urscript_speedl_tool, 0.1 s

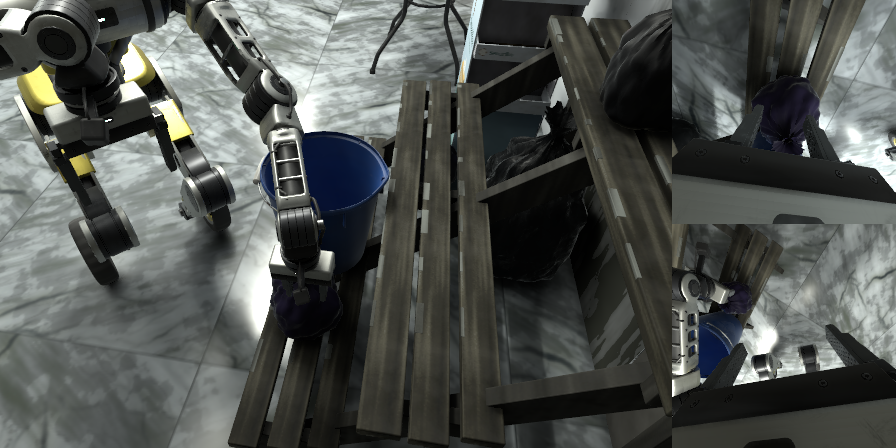R -290 430 490, 0 100 0, -82 0 -58, 110. L -62 767 532, 2 100 9, -99 0 17, 57. Camera 942, 0 73 68, 100 0 0

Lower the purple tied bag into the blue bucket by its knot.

speedl(in_tool([0.000, 0.000, 0.000, 0.00, 0.00, 0.00]), a=5) # right
rq_move(0) # right
speedl(in_tool([-0.092, 0.043, -0.034, -0.01, -0.50, 0.00]), a=5) # left
rq_move(69) # left
